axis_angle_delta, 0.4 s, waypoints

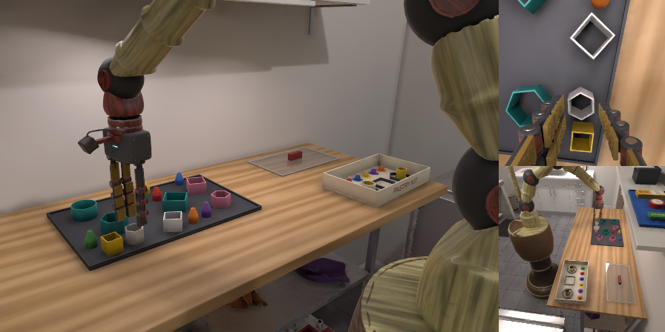R 670 -54 73, -1 0 -100, -98 21 1, 42. Base. Camera 125 512 446, 41 -85 -33, -90 -45 2

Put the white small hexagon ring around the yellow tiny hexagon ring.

position: 0.1 0.0 -2.9; rotation: -0.19 -0.12 -0.97 0.5
